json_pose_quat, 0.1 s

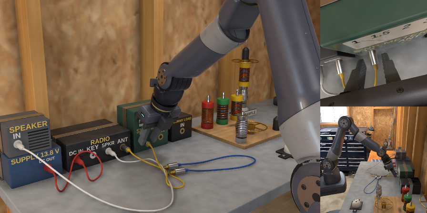R 555 -217 906, 46 -17 -87, -35 -94 0, 31. Camera 42 581 1256, 49 -83 -26, -86 -51 0
{"arm": {"position": [0.555, -0.217, 0.906], "rotation": [0.044, 0.951, -0.174, 0.252], "gripper": 0.031}}

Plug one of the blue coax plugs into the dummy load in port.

{"arm": {"position": [0.543, -0.212, 0.926], "rotation": [0.040, 0.954, -0.157, 0.252]}}
